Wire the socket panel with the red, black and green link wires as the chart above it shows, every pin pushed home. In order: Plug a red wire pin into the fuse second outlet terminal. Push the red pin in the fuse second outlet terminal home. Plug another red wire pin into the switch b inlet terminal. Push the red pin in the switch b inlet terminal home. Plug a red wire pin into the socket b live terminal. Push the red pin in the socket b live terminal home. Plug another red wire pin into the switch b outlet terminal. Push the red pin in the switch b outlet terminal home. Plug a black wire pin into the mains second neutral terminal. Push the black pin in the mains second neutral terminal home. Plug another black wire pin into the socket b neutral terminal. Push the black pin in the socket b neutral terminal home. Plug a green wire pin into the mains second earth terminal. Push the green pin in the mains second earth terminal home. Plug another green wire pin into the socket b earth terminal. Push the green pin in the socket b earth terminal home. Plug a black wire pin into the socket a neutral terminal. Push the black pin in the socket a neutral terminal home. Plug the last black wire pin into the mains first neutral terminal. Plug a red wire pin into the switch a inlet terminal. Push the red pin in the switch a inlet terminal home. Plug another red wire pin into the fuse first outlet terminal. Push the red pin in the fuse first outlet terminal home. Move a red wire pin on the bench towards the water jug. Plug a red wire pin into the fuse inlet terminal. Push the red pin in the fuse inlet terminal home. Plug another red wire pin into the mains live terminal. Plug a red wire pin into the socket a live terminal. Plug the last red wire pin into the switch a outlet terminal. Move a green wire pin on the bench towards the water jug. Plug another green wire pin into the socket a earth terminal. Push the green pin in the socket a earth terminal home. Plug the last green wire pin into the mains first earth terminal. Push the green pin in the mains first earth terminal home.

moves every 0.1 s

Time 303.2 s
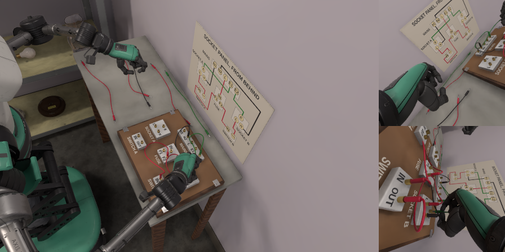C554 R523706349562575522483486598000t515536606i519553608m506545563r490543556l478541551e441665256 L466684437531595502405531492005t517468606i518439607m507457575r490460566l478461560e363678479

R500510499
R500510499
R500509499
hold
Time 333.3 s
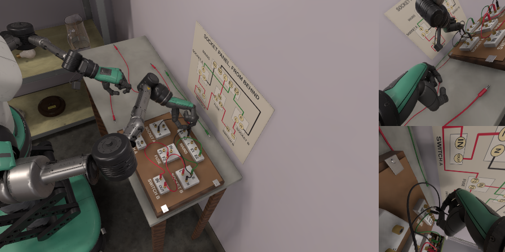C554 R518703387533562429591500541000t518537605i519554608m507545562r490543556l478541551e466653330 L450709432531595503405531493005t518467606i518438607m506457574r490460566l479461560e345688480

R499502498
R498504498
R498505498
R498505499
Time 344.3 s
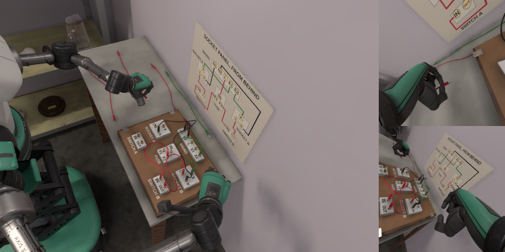C554 R528684325509595529526470592008t517530606i518562608m506544574r490541566l479539560e445662259 L471709432496597522433514427000t518463606i520446608m506455562r490458556l478459551e393688458

Rt500503500 L500481475511514506500
Rt501503498i501496498m500500499r500500499l500500499 L500482475511514506500
Rt500502500i500500499m499500500r500499500l500499500 L500481475511515507500e514478490
Ri500501500 L500481476511515507500e514473491
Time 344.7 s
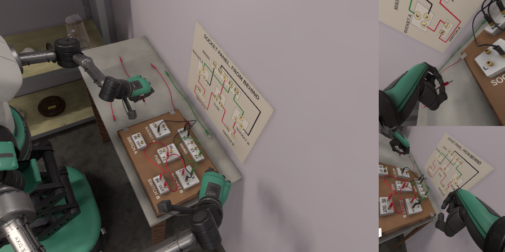C554 R528684325509595529526470592004t518533606i518560607m506543574r490540566l479539559e445662259 L471701422493592539418517445000t518463606i520446608m506455562r490457556l478458550e399681453

Rm500500501r500500501 L500481476511515506500e513469490
L500482475511515506500e511466489
L500483474511514506500e510461487
L500487473511514506500e509466485
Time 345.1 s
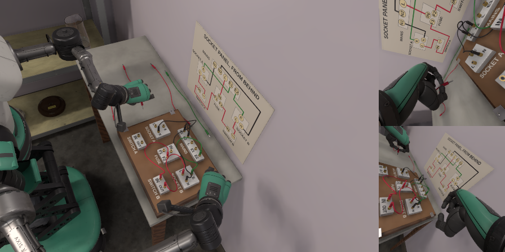C554 R528684325509595529526470592005t518533607i518562607m506543575r490540566l479539560e445662259 L472694412495584554407516467000t518463606i520446608m506455562r490457556l478458550e404667449

L500491472511515506500e509477483
L500495470511515506500e509486481
L500499469511514507500
L499502470511514506500
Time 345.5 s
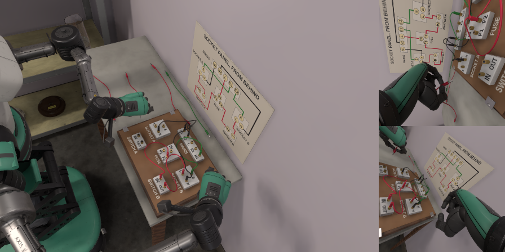C554 R528684325509595529526470592005t518533607i518562607m506543575r490540566l479539560e445663259 L473692400500573568401510489000t518463606i520446608m506455562r490457556l478458550e408659441

L499506473511515506500
L499511478510513505500
L500516483508511504500
L500519490505508503500
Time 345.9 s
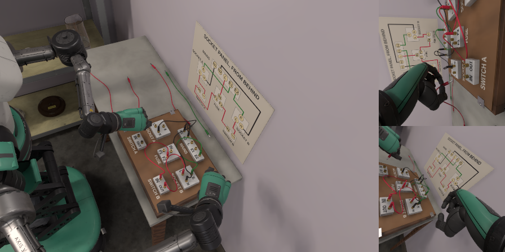C554 R528684325509595529526470592005t518533607i518562607m506543575r490540566l479539560e445663259 L473697392508564576400503508000t518463606i520446608m506455562r490457556l478458550e411659434

L499518495503505502500
L499513499
L499508499
hold
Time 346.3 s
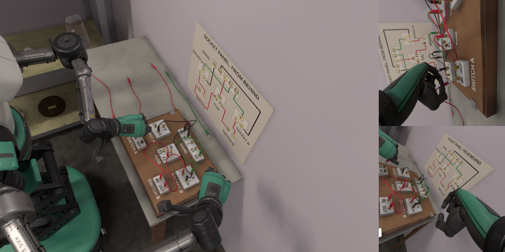C554 R528684325509595529526470592005t518533607i518562607m506543575r490540566l479539560e445663259 L473702391509563577401501511000t518463606i520446608m506455562r490457556l478458550e411661434

L500501500
hold
hold
hold
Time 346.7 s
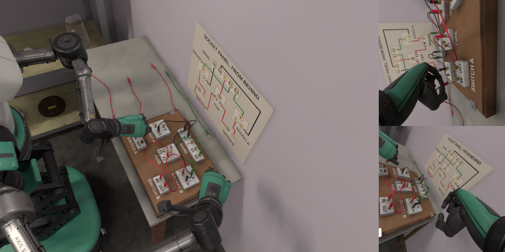C554 R528684325509595529526470592005t518533607i518562607m506543575r490540566l479539560e445663259 L473702391509563577401501511000t518463606i520446608m506455562r490457556l478458550e411662434

hold
L500500500t502495498i501507495
L500502500
L500504500
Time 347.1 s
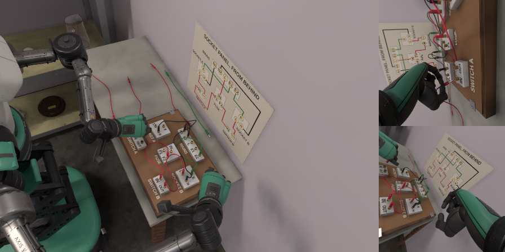C554 R528684325509595529526470592005t518533607i518562607m506543575r490540566l479539560e445663259 L473702391509563577401501511000t519463606i520446608m506455562r490457556l478458550e411662434

L500505500
L500505499
L499504498
L499502498499500500500
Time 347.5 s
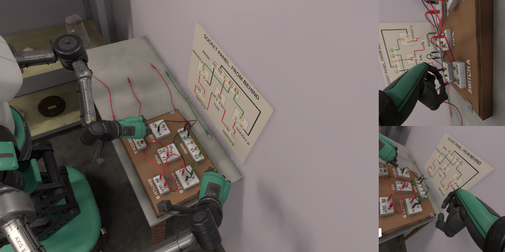C554 R528684325509595529526470592005t518533607i518562607m506543575r490540566l479539560e445663259 L473704391509563577401502510000t519463606i521446608m506455562r490457556l478458550e411663433

L498502497498500499500
L498500495494501498500e499500504
L498499493491501496500e497501509
L498499493488501495500e497504510
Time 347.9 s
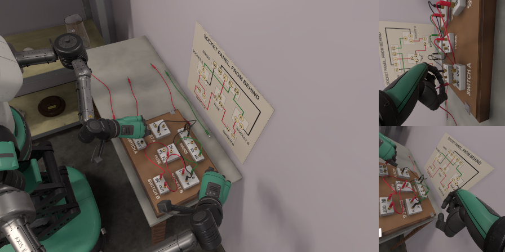C554 R528684325509595529526470592005t518533607i518562607m506543575r490540566l479539560e445663259 L473704389513569571401507511000t518464606i521446608m506455562r490457556l478458550e411663435

L497499493488501495500
L497500494490501496500
L498500496493501497500
L499500498496500498500
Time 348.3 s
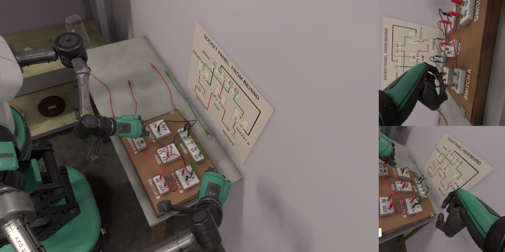C554 R528684325509595529526470592005t518533607i518562607m506543575r490540566l479539560e445663259 L472704386518577562402514511000t518464607i521446608m506455562r490457556l478458550e409665439

hold
hold
hold
L500500500
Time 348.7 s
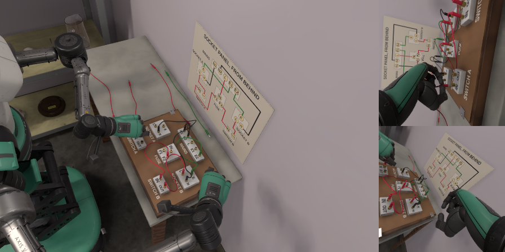C554 R528684325509595529526470592005t518533607i518562607m506543575r490540566l479539560e445663259 L472704386518577561402515510000t518464607i521446608m506455562r490457556l478458550e409666439

hold
hold
hold
L500501500t503492496i500507495
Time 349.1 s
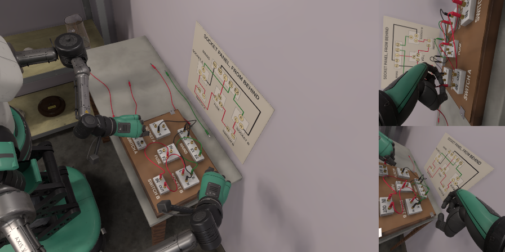C554 R528684325509595529526470592005t518533607i518562607m506543575r490540566l479539560e445663259 L472704386518577561402515510000t518464607i521446608m506455562r490457556l478458550e409665439

L500502500t503488494i501510493m500500501l500500501
L499504500i501511493
L499505500
L500508500
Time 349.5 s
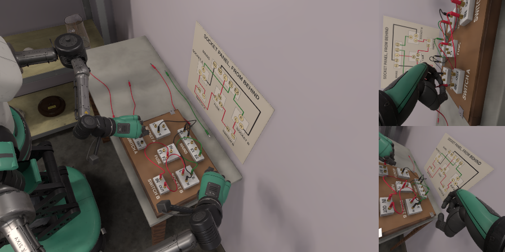C554 R528684325509595529526470592005t518533607i518562607m506543575r490540566l479539560e445663259 L472705386518577561402515510000t519464606i519446608m506455563r490457556l478458551e409666439

L500510500
L500510500
R500500500 L499509501
hold
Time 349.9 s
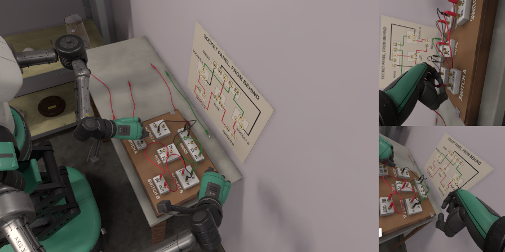C554 R528684324509595529526470592005t518533607i518562607m506543575r490540566l479539560e445663259 L472708386518577561402515510000t519463606i519445608m506455563r490457556l478458551e409667439

hold
hold
hold
L500503500t502490495i502510494m500500499
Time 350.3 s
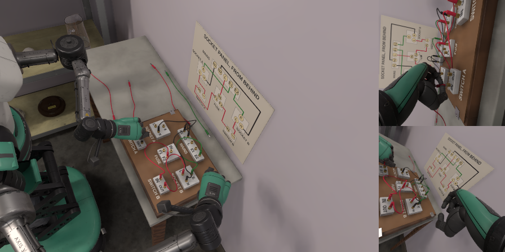C554 R528684324509595529526470592005t518533607i518562607m506543575r490540566l479539560e445663259 L472708386518577561402515510000t519463606i519445608m506455563r490457556l478458551e409667439

L500502500t501495498i501505498
L499500500t500501500i499500500m500500501
L499497500498501500500i499499500m500500501
L499491498494501500500t500502500i499498500
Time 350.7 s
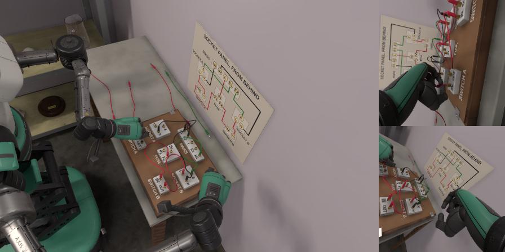C554 R529684324508595529526470592005t518533607i518562607m506543575r490540566l479539560e445663259 L472707386518578559402515511000t519464606i519444608m506455563r490457556l478458551e409667439

L499486496489502500500t500503500i500498500
L500484494486503500500t500505501i499495500
L503485495484503501500t500503500m500501505r500500503l500500503e493502514
L509489496482503501500t499501500i499496500m500502507r500501504l501502505e493505514
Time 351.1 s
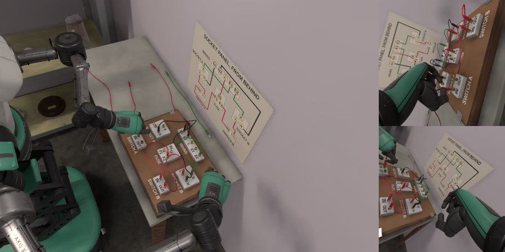C554 R528684324509595529526470592005t518533607i518562607m506543575r490540566l479539560e445663259 L473701383520589541402517511005t518468607i518440608m506456566r490457557l478458553e407668444

L516493498481503500500i500498500m500501507r500503507l501503504e492509514
L519497501481503500500m500500503r500502504l501502504
L519497503481503500500m500500502l501501503
L513501506482503500500m500500502r500500502
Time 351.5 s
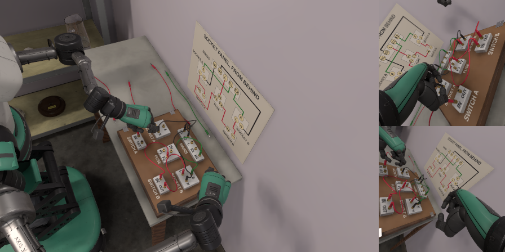C554 R528684324509595529526470592005t518533607i518562607m506543575r490540566l479539560e445663259 L480700382522596518403520510005t518468606i518438608m506457571r490459562l479461557e403673449

L508502509485503500500m500500502r500500502l500500502
L503505508490502500500m500500502r500500502
L500507505495501500500m500499502r500500502l500500501
L499510501498500500500
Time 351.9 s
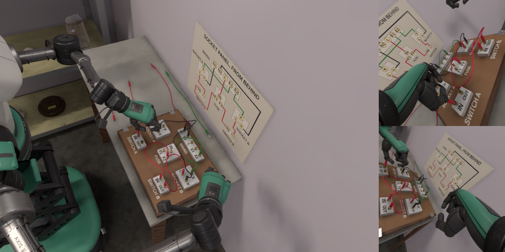C554 R528684325509595529526470592005t518533607i518562607m506543575r490540566l479539560e445663259 L482702385522597502403522510005t518467606i518438608m506457573r490459565l478461559e399678455

L498512500r500501501
L498514500
L499517500
L500520501t502503502
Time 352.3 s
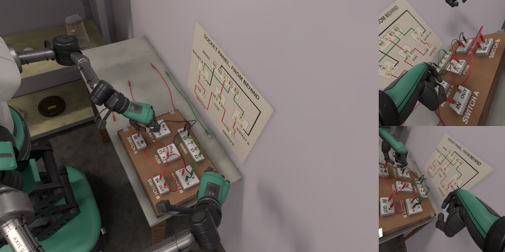C554 R528683324509595529526469592005t518533607i518562607m506543575r490540566l479539560e445662259 L481703385522597502403522510002t516464604i518438608m506456574r490460566l479461560e398679455

L501522501t503505503
hold
Lt504508504
hold
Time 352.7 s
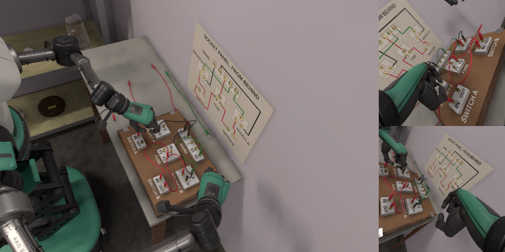C554 R528684324509595529526470592005t518533607i518562607m506543575r490540566l479539560e445663259 L481704384521598502403521510002t517464604i518438608m506456574r490460566l479461560e398680455

Lt503508505
L501518501t503509505
L501520501
L501521501t503510505
L500522501
hold
Lt503511504
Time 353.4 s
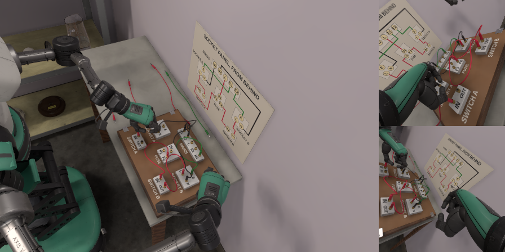C554 R528683324509595529526469592005t518533607i518562607m506543575r490540566l479539560e445663259 L481704384521598502403520510003t517465606i518438608m506456574r490460566l479461560e399680454

L501522502
Lt504516504i500497500
L500521502t503522503i499492500
L500520501t502530502i498487499
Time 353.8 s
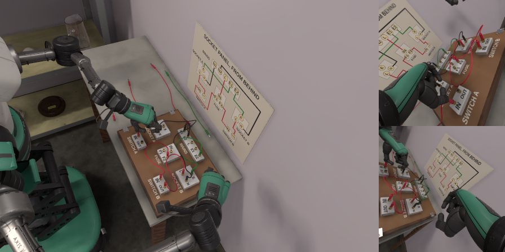C554 R528684324509595529526469592005t518533607i518562607m506543575r490540566l479539560e445663259 L482704384520598501403520510010t518470606i518433608m506456574r490460566l479461560e399680454

L499519501t500535503i497484504
L497517501t500536503i498487505
L496514502t500534501
L494512502t499533499e495503505
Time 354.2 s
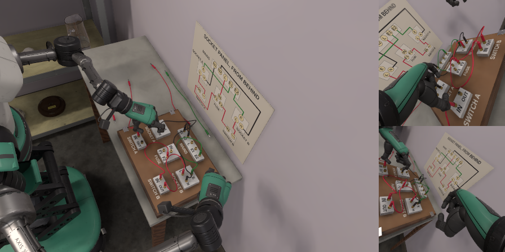C554 R529684324508595529526470592005t518533607i518562607m506543575r490540566l479539560e445663259 L483703384520598501402520509032t518484610i515418613m506456574r490460566l479461560e399679454

L494509502
R498499502 L494507501
R496500507500501500500 L494504501t499524499
R493500514499502500500 L494502501t499521500
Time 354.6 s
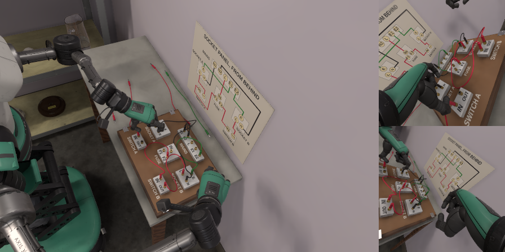C554 R528684326509595529527470591005t518533607i518562607m506543575r490540566l479539560e445663259 L482702384521598502403521509039t517491611i515418613m506456574r490460566l479461560e399678454

R487500526498504501500 L494499501t499518500
R481500537498506502500 L495497500t498515500
R476501546497507502500 L495494500t498512499
R474501550497508502500 L494490502t498510499
